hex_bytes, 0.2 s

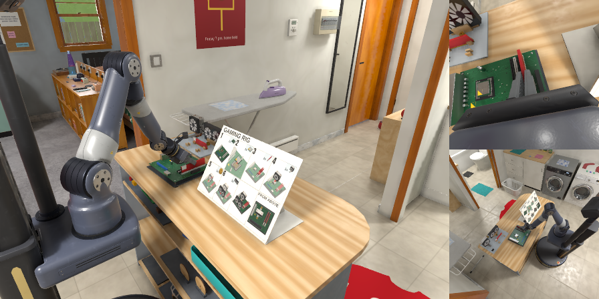R -160 596 1172, 55 70 47, 65 0 -76, 6. Base. Camera 666, -1 42 91, 100 2 0

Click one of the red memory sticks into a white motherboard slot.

7E180B818800800800FF1800800800
